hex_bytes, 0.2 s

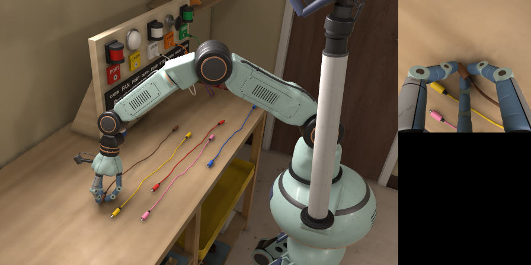R -266 862 898, -15 94 -30, 43 34 84, 15, tips 0 -20 145, 11 7 144, -11 7 145. Base. Camera 877, 2 56 83, 100 -4 0

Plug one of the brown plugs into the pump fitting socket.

800800800800800800FFF80080D7FF7EC7F37F980E7F87FA800800800
